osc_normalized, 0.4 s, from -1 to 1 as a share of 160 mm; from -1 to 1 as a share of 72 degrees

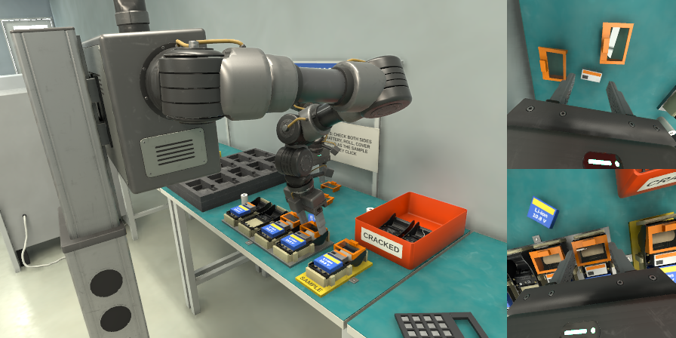R 416 -91 61, 27 3 -96, 11 -99 0, 61. L 630 167 51, 0 0 -100, -100 -9 0, 59. Base. Camera -121 -793 553, 44 83 -34, 87 -49 -8

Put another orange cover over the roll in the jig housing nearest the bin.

[0.001, 0.000, -0.055, 0.000, 0.000, 0.000, 0.08, 0.000, 0.000, 0.000, 0.000, 0.000, 0.000, -0.08, 0.000, 0.000, 0.000]
